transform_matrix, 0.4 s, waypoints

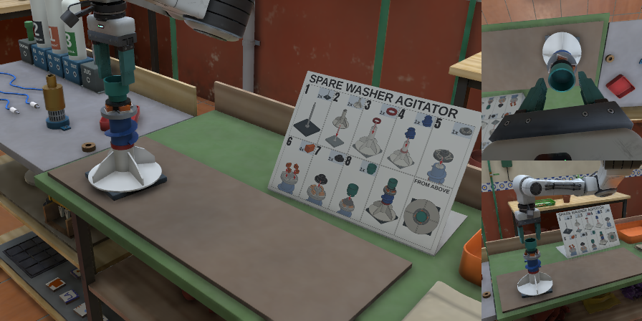R 663 202 265, 0 0 -100, -11 99 0, 63. Base. Camera 39 -763 635, 64 62 -46, 69 -72 1
matrix: -0.994 -0.110 0.001 0.663 -0.110 0.994 -0.001 0.202 -0.001 -0.001 -1.000 0.265; gripper: 0.063
base: 0.000 0.000 0.000

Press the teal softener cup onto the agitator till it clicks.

matrix: -0.994 -0.109 0.001 0.637 -0.109 0.994 -0.001 0.202 -0.001 -0.001 -1.000 0.322; gripper: 0.094
